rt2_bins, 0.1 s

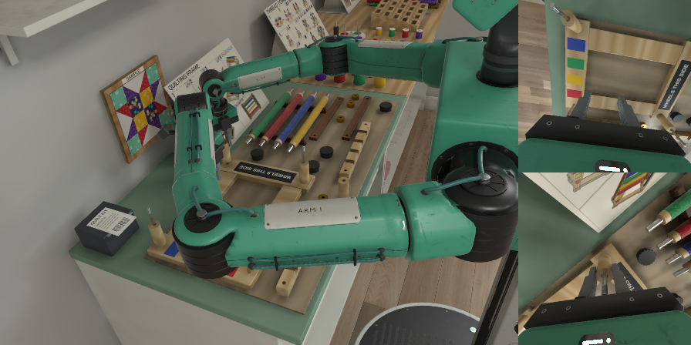R 752 -196 923, 0 0 -100, -55 -83 0, 28. L 642 80 1012, 0 0 -100, -9 -100 0, 50. Base. Camera 159 780 1677, 35 -71 -61, -92 -37 -10

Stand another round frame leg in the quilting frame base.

0 128 128 124 128 128 128 212 128 128 128 128 128 128 139 128 128 128
